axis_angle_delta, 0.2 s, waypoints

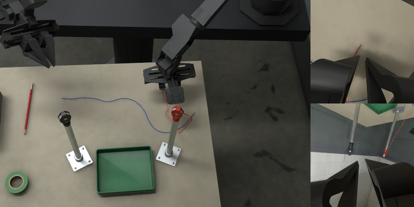R 477 -194 289, 80 59 -13, -58 68 -45, 14. L 398 115 20, -1 2 -100, -15 99 2, 13. Camera 1031 22 1178, -45 4 -89, 1 100 4

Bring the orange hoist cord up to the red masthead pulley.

right position: 0.0 0.0 0.0; rotation: -0.50 0.85 0.15 0.1
left position: 0.4 -0.4 0.0; rotation: -0.11 -0.11 0.99 1.3
